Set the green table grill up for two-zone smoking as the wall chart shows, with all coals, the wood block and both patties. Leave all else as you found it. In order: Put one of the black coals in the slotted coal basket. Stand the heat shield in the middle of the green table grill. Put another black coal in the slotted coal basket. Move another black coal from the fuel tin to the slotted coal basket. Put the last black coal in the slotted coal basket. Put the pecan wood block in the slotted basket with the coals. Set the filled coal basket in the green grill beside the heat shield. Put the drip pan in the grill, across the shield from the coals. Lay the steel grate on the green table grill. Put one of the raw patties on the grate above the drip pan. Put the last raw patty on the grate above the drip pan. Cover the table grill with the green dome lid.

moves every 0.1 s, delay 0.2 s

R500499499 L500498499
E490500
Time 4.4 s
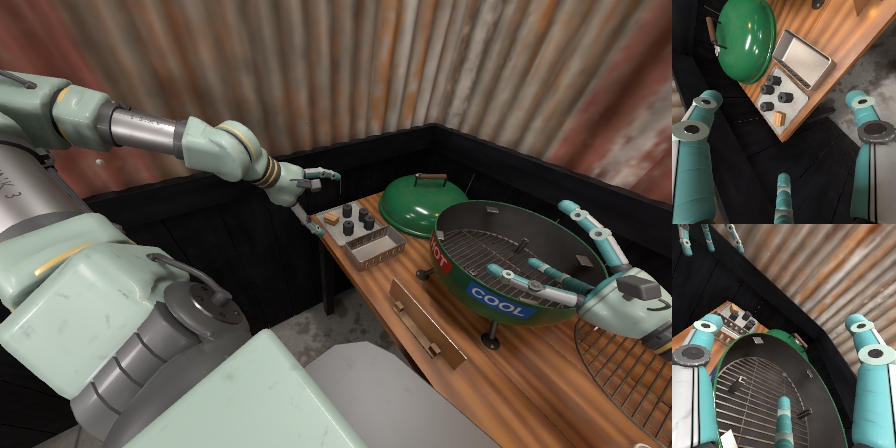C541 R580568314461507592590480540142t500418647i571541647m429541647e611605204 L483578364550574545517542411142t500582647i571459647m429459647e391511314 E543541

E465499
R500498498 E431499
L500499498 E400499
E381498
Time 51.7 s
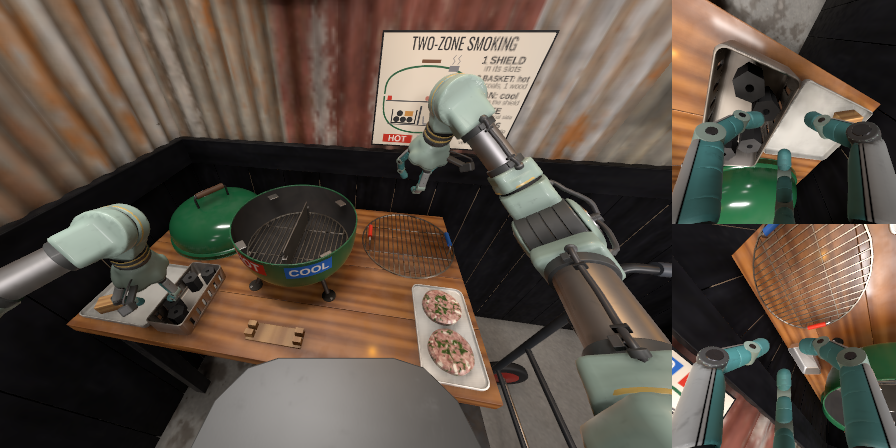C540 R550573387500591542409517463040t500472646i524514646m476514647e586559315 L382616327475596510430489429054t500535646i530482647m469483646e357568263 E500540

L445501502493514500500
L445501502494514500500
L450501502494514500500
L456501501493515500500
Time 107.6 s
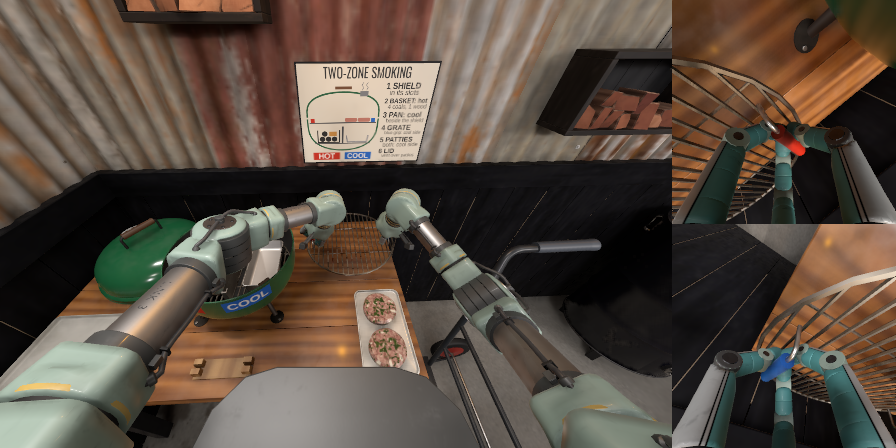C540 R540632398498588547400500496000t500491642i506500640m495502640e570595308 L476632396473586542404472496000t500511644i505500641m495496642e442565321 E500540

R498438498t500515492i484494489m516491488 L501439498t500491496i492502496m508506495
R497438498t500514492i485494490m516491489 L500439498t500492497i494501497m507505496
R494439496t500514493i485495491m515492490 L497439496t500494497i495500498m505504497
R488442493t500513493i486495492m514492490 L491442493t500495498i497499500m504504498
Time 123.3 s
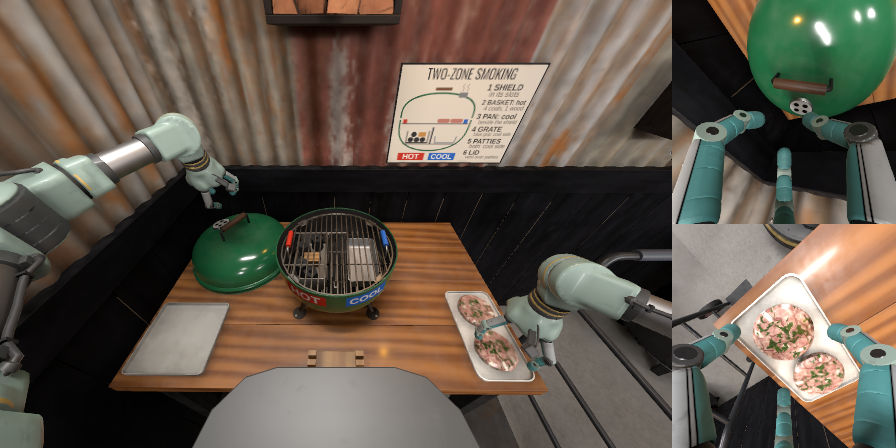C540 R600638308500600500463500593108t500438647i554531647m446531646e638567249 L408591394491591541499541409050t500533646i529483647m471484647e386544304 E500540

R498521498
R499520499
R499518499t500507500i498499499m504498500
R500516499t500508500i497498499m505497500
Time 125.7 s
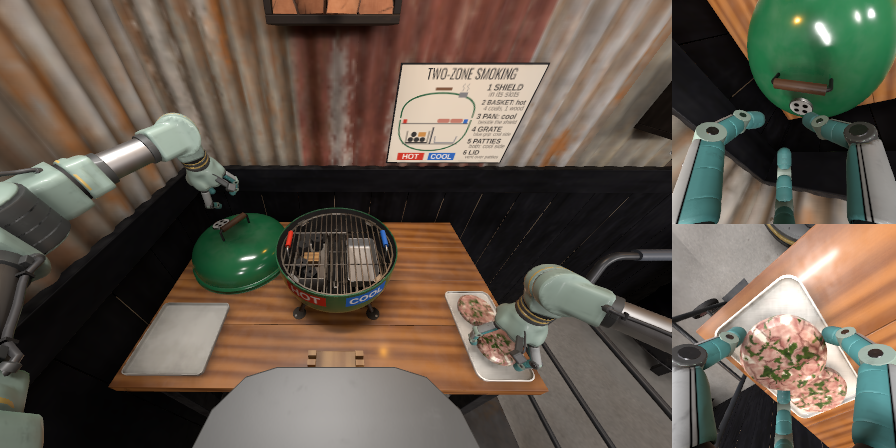C540 R596642309500600500457500590094t500445647i548527647m452527646e636571253 L408591394491591541499541409050t500533646i529483647m471484647e386544304 E500540

R476444512500485500500
R476443512500486500500
R475443511500486500500
R474444512500485500500
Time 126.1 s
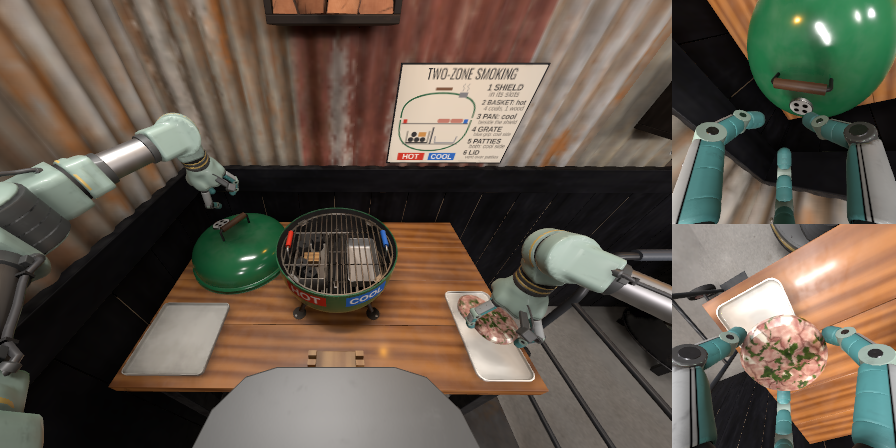C540 R587622314500600500441500581094t500445647i548527647m452527646e634568263 L408591394491591541499541409050t500533646i529483647m471484647e386544304 E500540

R473446513500484500500
R469451518500483500500
R464459524500482500500e473475547
R459473531500482500500e469478548
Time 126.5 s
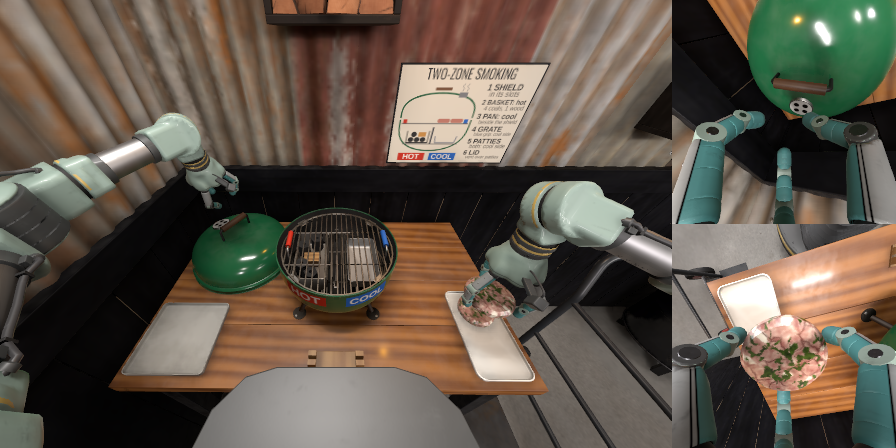C540 R578601319500600500426500567094t500445647i548527647m452527646e629559277 L408591394491591541499541409050t500533646i529483647m471484647e386544304 E500540

R456485536500482500500
R455496538500482500500
R454500539500483500500e456499544
R455504539501483500500
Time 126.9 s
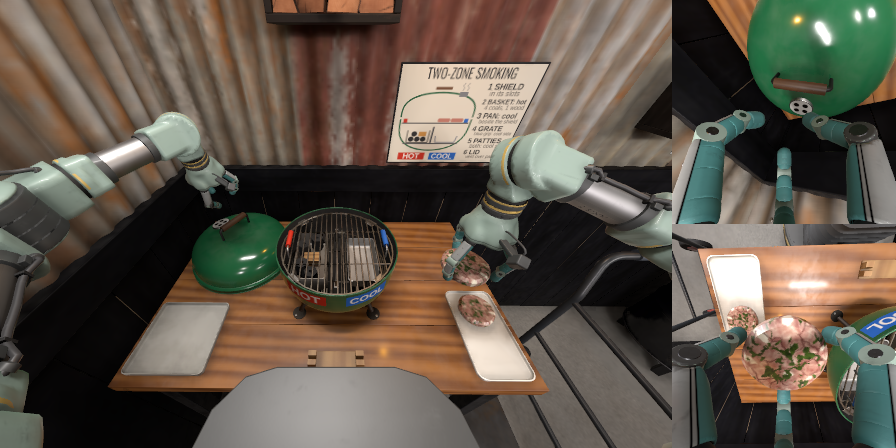C540 R563591331500600500412500548094t500445647i548527647m452527646e616552295 L408590394491591541499541409050t500533646i529483647m471484647e386544304 E500540

R455504539501483500500
R454505538501483501500
R454504539501483501500
R455504539501483500500
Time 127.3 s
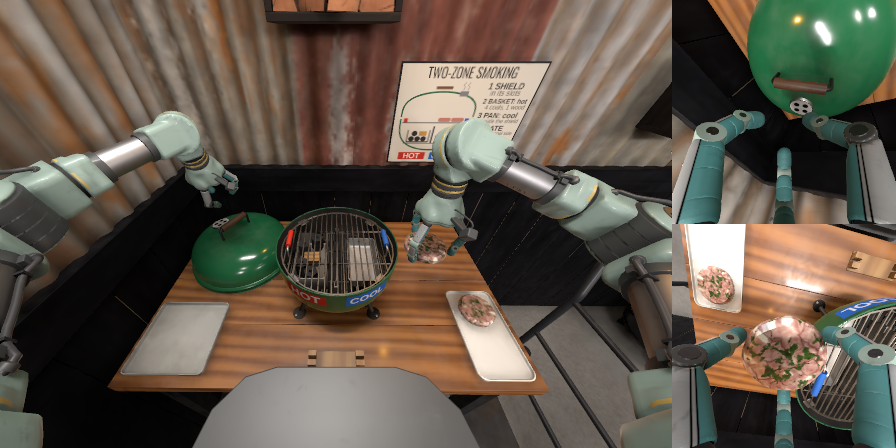C540 R546593346500600499404500527094t500445647i548527647m452527646e598554309 L408590393491591541499541409050t500533646i529483647m471484647e386544304 E500540

R456504539501483500500
R457504537501483500500
R459503535501484500500
R465503530501486500500
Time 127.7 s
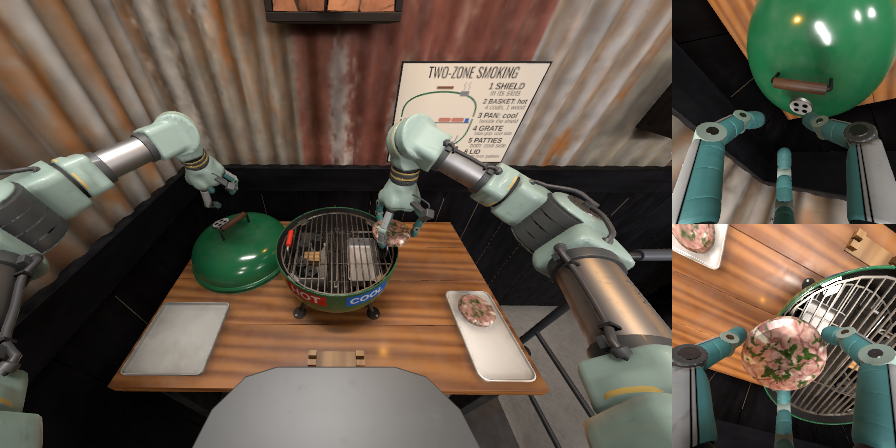C540 R529596362500600499400500505094t500445647i548527647m452527646e577557318 L408590393491591541499541409050t500533646i529483647m471484647e386544303 E500540

R471502525501489500500
R480501518501492501500
R487500512501495501500
R495499506501497500500
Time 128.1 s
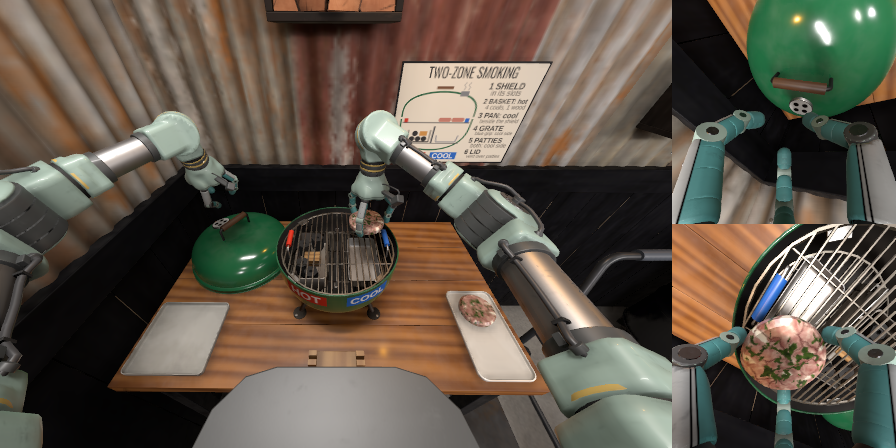C540 R515597373500600499401500487094t500445647i548527647m452527646e558558322 L408590393491591541499541409050t500533646i529483647m471484647e386544303 E500540

R499498501501499500500
hold
hold
hold
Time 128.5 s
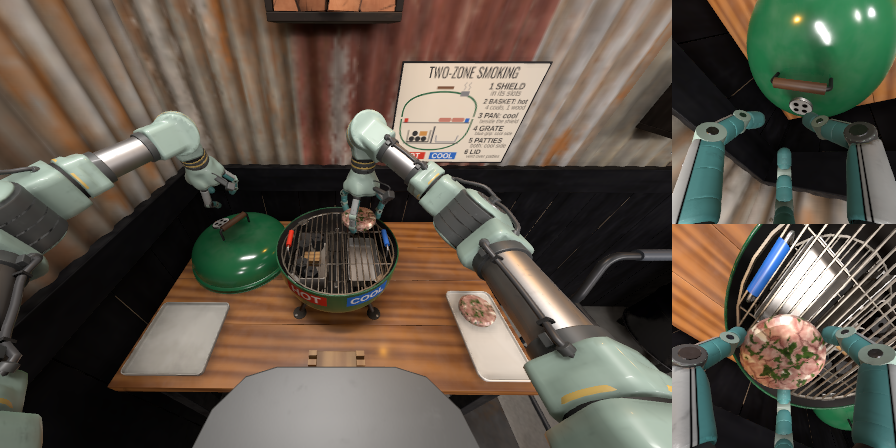C540 R513598376500600500401500484094t500445647i548527647m452527646e554558322 L408590393491591541499541409050t500533646i529483647m471484647e386544303 E500540

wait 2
R502498497
R503498497
R503498497
hold
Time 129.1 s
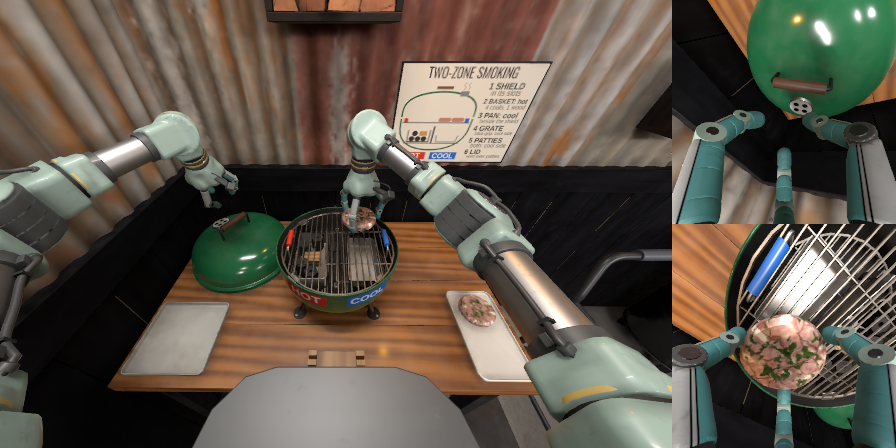C540 R513598376500600500401500484094t500445647i548527647m452527646e555559322 L408590393491591541499541409050t500533646i529483647m471484647e386544303 E500540

hold
R501506498
R501515498
R501520497
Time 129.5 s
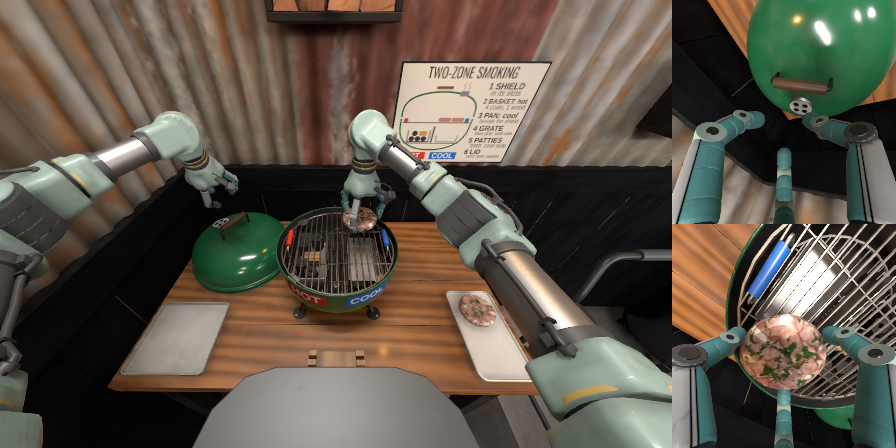C540 R513598376500600500401500484094t500445647i548527647m452527646e555559322 L408590393491591541499541409050t500533646i529483647m471484647e386544303 E500540

R501518498
R501515498
R501513498
R501508498t500502500i496498500m504498500
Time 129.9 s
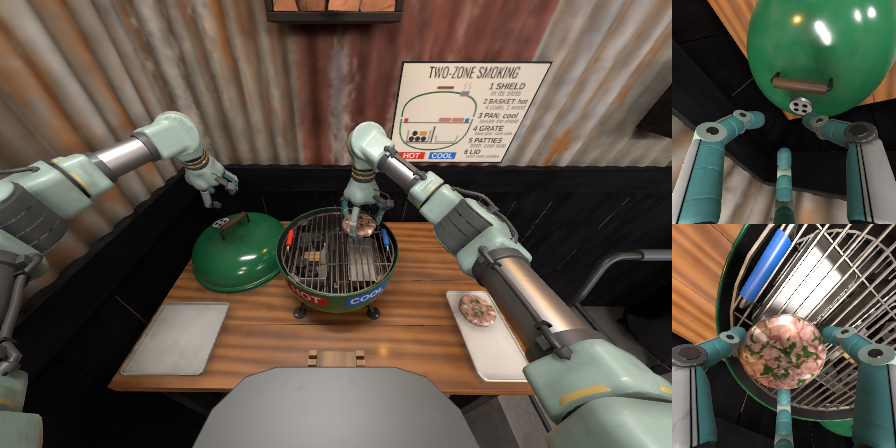C540 R513605376500600500401500484094t500445647i548527647m452527646e555565321 L408590393491591541499541409050t500533646i529483647m471484647e386544303 E500540

R501503498t500496500i502501500m498502500
Rt500493500i505504500m494504500
Rt500493500i506504500m494504500
hold
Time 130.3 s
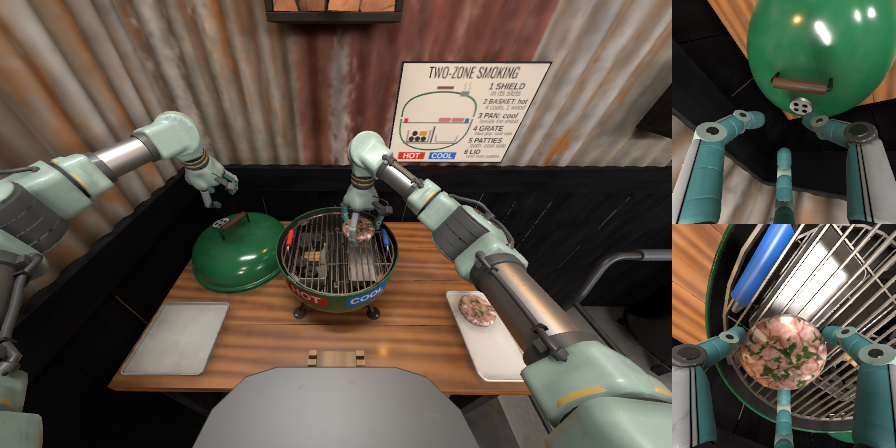C540 R513608376500600500401500484097t500443647i549528647m451528646e555566321 L408590393491591541499541409050t500533646i529483647m471484647e386544304 E500540

Ri502501500
hold
R501496498
R501485498
R503472497
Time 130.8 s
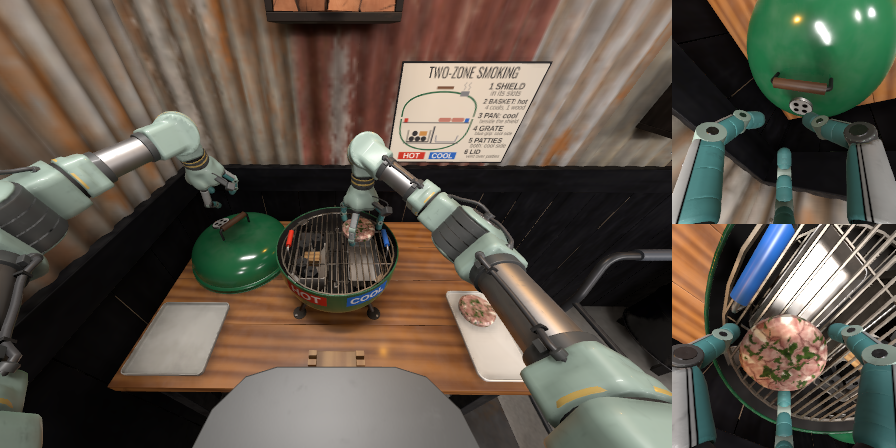C540 R513608376500600500401500484109t500437647i554531647m446531646e555566321 L408590393491591541499541409050t500533646i529483647m471484647e386544303 E500540

R511458495500498500500
R521453492500496500500
R538460488500495500500e537469497
R550474483500495500500
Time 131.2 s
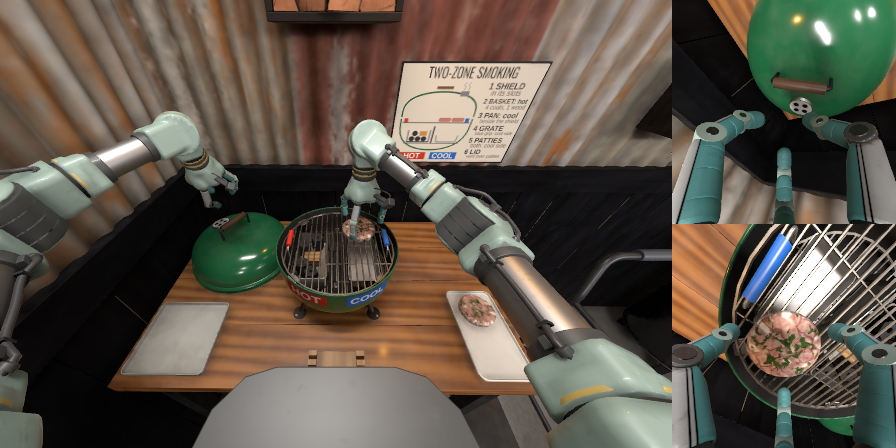C540 R515598375500600500402500482109t500437647i554531647m446531646e559557322 L408590393491591541499541409050t500533646i529483647m471484647e386544303 E500540

R559487480500496500500
R560496478500496500500e558496484
R559503477500495500500
R556509476499495500500
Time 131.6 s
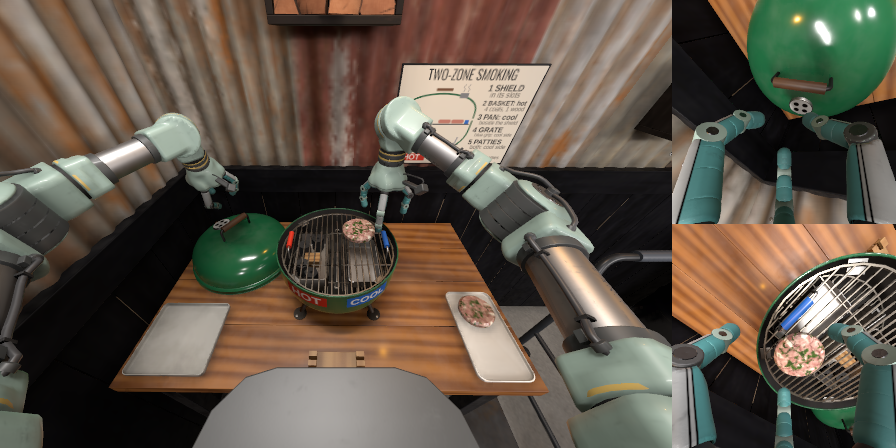C540 R533590369500600501403500476109t500437647i554531647m446531646e581552317 L408591393491591541499541409050t500533646i529483647m471484647e386544304 E500540

R554518475499495500500
R552524475499495500500
R549531475500495500500
R545534475500496500500
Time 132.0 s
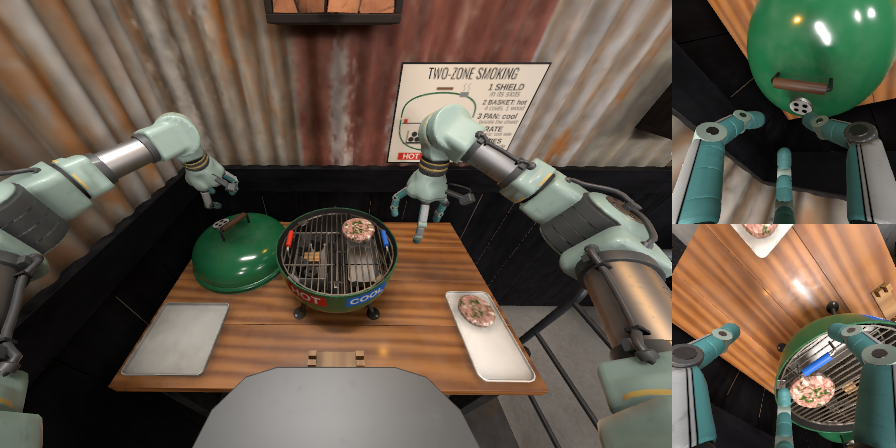C540 R554594360500600500405500470109t500437647i554531647m446531646e600557307 L408591393491591541499541409050t500533646i529483647m471484647e386544304 E500540

R542538475500496500500e529536470
R541539475499495500500
R541540475499495500500
R541539476500495500500
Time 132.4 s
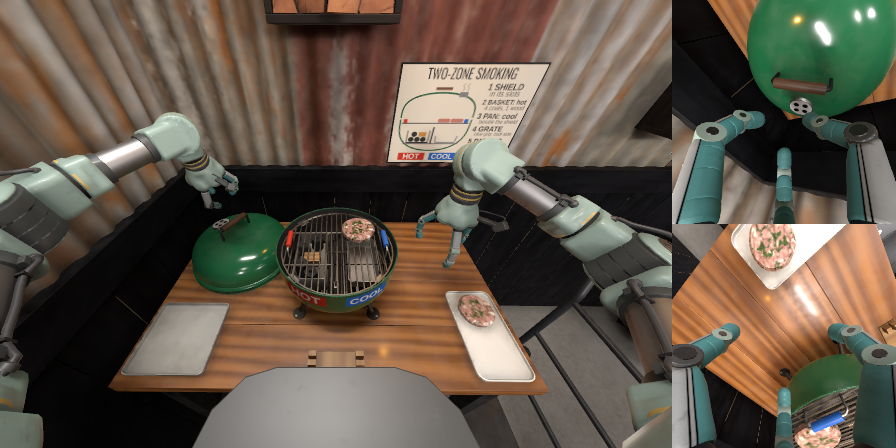C540 R571608352500600501407500465109t500437647i554531647m446531646e613569295 L408591393491591541499541409050t500533646i529483647m471484647e386544304 E500540

R541540475500496500500
R540539475500495500500
R538537477500495499500
R534534479500495499500e511520469
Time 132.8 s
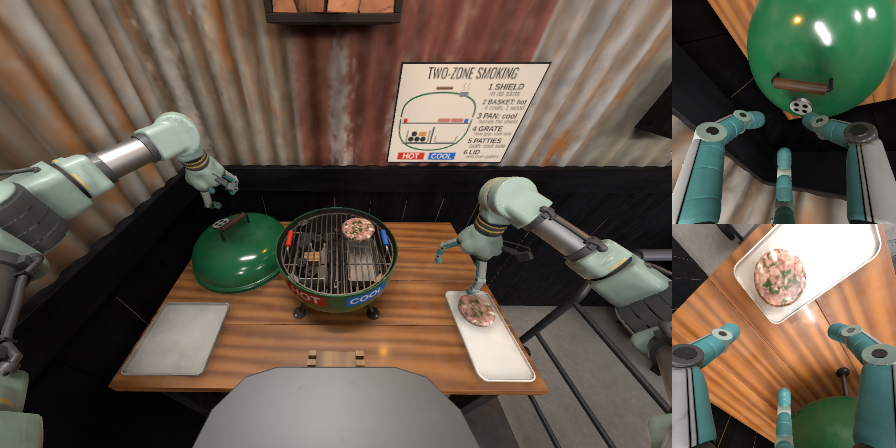C540 R586623343499600500409499459109t500437647i554531647m446531646e622579280 L408590393491591541499541409050t500533646i529483647m471484647e386544304 E500540

R527526484500496500500e507516476
R519518488500496500500
R510508493
hold
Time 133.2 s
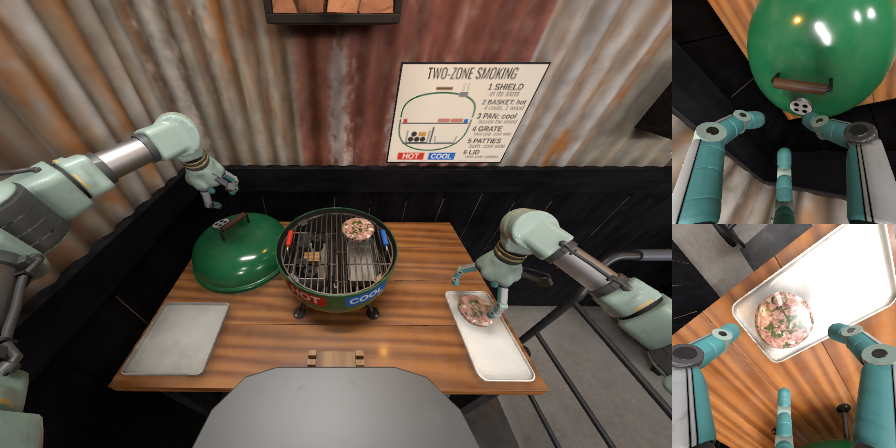C540 R598636336499600500412499453109t500437647i554531647m446531646e626584270 L408591394491591541499541409050t500533646i529483647m471484647e386544304 E500540

hold
hold
hold
hold
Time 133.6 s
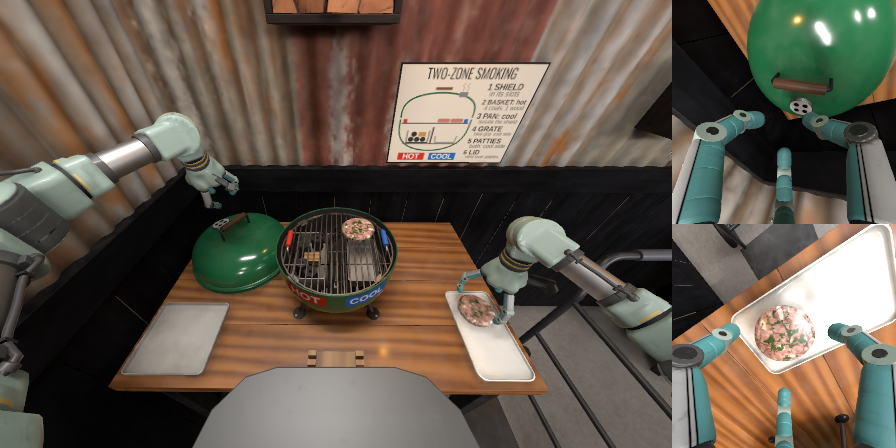C540 R600637335500600500412500452109t500437647i554531647m446531646e626585269 L408591394491591541499541409050t500533646i529483647m471484647e386544304 E500540

hold
hold
R499499500
R498499500
R498499500
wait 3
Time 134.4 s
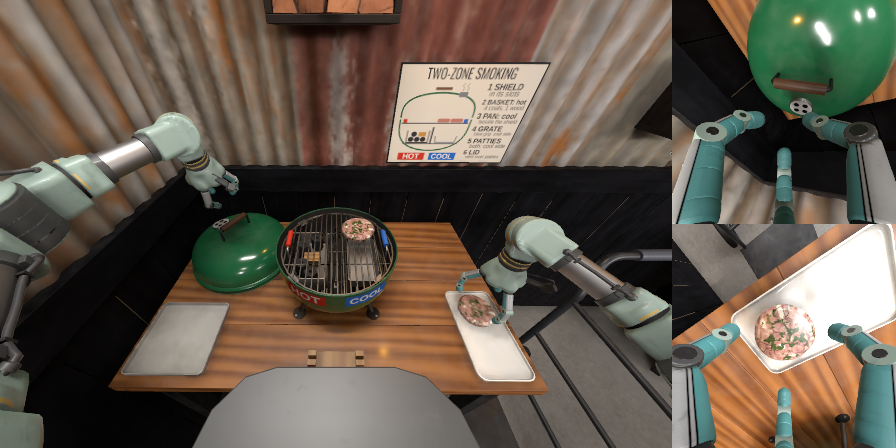C540 R600637335500600500412500452109t500437647i554531647m446531646e626585270 L408591394491591541499541409050t500533646i529483647m471484647e386544304 E500540

R499507499
R499516499
R499522499500499500500
R500521499
R499520499
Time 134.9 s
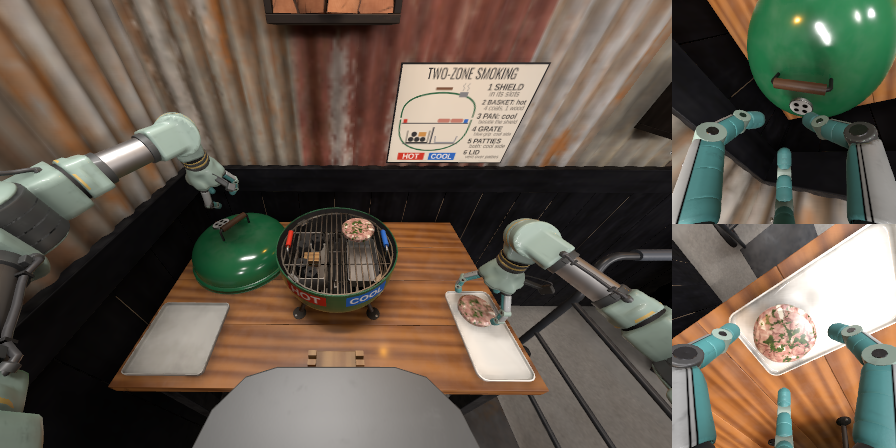C540 R599641335500600500412500452109t500437647i554531647m446531646e625588269 L408591394491591541499541409050t500533646i529483647m471484647e386544304 E500540

R499518498t500506500i496498500m504497500
R499516499501500500500t500507500m505497500
R500513499i496498500m505497500
R500507499t500502500i496497500m505497500
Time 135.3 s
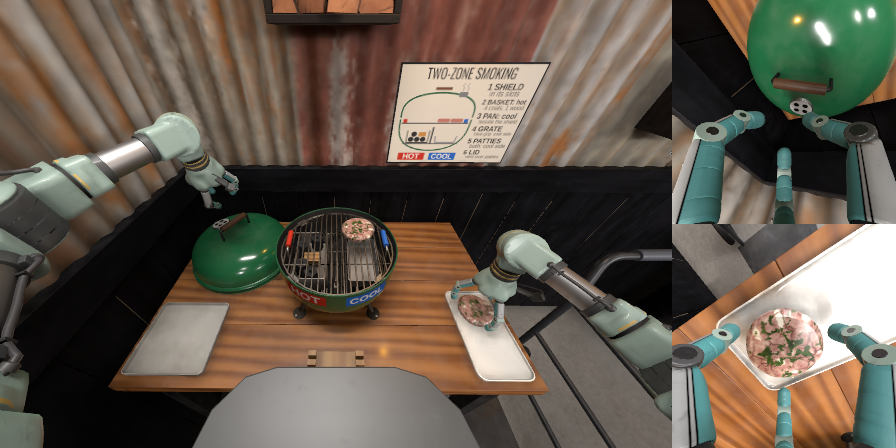C540 R599649335500600500413500451104t500440647i552530647m448530646e623592268 L408591394491591541499541409050t500533646i529483647m471484647e386544304 E500540

Ri496497500m505497500
Rt500501500i496497500m505497500
R499499499t500503500i495497500m505497500
Rt500504500
